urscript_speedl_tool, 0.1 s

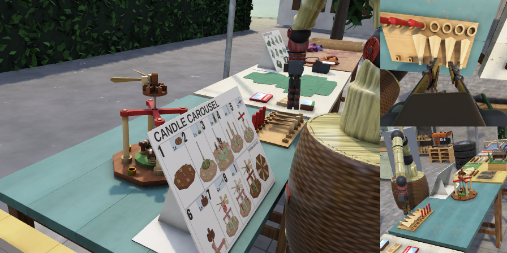R 441 393 1263, 8 100 -6, 38 2 92, 26. Base. Camera 500, 2 38 93, 100 -5 0

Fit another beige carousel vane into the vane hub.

speedl(in_tool([-0.016, 0.032, 0.070, 0.00, 0.00, 0.00]), a=5)
rq_move(204)
set_base([0.000, 0.000, 0.00])
